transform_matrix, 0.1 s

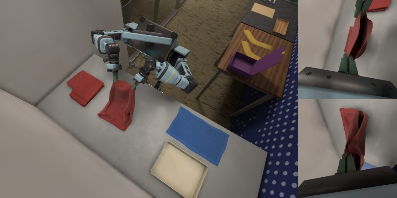R 586 9 1101, 50 39 -77, -80 -12 -58, 3. L 568 145 1110, 60 -22 -77, -80 -11 -59, 4. Base. Camera 903 465 1907, -37 -21 -90, -56 82 4
right matrix: 0.324 -0.804 0.500 0.586 -0.912 -0.123 0.392 0.009 -0.254 -0.582 -0.772 1.101; gripper: 0.003
left matrix: -0.050 -0.796 0.603 0.568 -0.968 -0.109 -0.224 0.145 0.244 -0.595 -0.766 1.110; gripper: 0.004
base: 0.000 0.000 0.000

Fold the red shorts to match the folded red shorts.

right matrix: 0.344 -0.753 0.561 0.608 -0.909 -0.117 0.400 0.012 -0.236 -0.648 -0.725 1.135; gripper: 0.004
left matrix: -0.069 -0.745 0.664 0.590 -0.971 -0.102 -0.216 0.148 0.229 -0.659 -0.716 1.145; gripper: 0.000
